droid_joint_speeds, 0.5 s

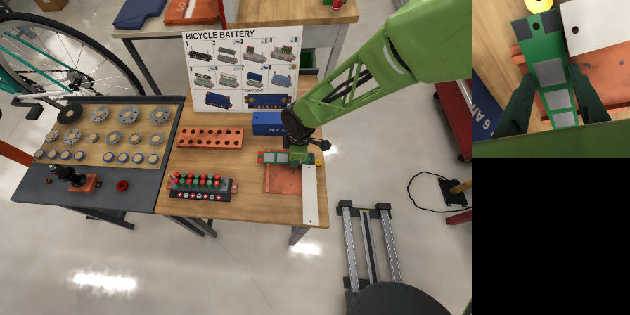R joints 9 39 114 -1 27 -48, 773 -114 15, 0 0 -100, -64 77 0, 46. Torso joints 560. Camera 595 225 727, 41 -25 -88, -69 -71 -12

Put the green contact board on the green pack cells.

[-0.01, -0.07, -0.03, 0.00, 0.11, 0.01, 0.65, 0.000]
